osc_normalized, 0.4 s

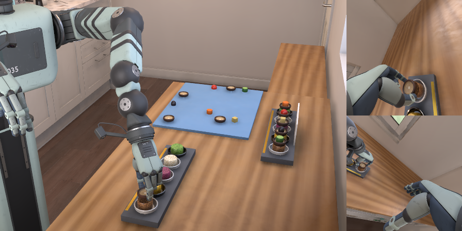R 510 -236 284, 0 0 -100, 100 0 0, 81, tips 13 -10 103, 18 89 104, 3 90 105, -11 90 102. L 643 -21 66, 0 -1 -100, -93 38 0, 21, tips 12 -15 104, 12 -61 105, 5 -37 58, -8 -34 52. Base. Camera 1221 -558 639, -61 66 -43, 74 67 0

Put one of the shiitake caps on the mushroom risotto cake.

[0.000, 0.000, 0.000, 0.000, 0.000, 0.000, -1.00, 0.000, 0.000, 0.000, 0.000, 0.000, 0.000, 0.000, 0.000, 0.000, 0.000, 0.000, 0.000, 0.001, -0.002, -0.042, 0.000, 0.000, 0.000, 0.51, -0.002, 0.033, 0.004, -0.003, -0.031, 0.005, 0.000, 0.000, 0.000, 0.000, 0.000, 0.000, 0.000, 0.000, 0.000]
